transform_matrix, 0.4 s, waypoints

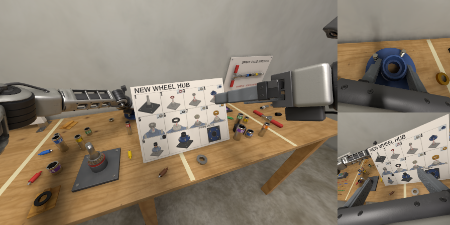R 375 -106 1164, 61 63 -48, 60 -76 -25, 110. L 690 312 913, 71 7 -70, 9 -100 0, 57. Base. Camera 128 13 1273, 83 12 -54, 14 -99 0
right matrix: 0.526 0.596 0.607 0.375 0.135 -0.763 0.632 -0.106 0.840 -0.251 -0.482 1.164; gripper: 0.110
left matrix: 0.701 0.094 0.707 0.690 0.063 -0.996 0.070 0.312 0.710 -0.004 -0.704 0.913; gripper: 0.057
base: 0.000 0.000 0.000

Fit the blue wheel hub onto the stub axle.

right matrix: 0.526 0.596 0.607 0.375 0.135 -0.763 0.632 -0.105 0.840 -0.250 -0.482 1.163
left matrix: 0.703 0.090 0.706 0.690 0.064 -0.996 0.063 0.312 0.708 0.001 -0.706 0.922; gripper: 0.047
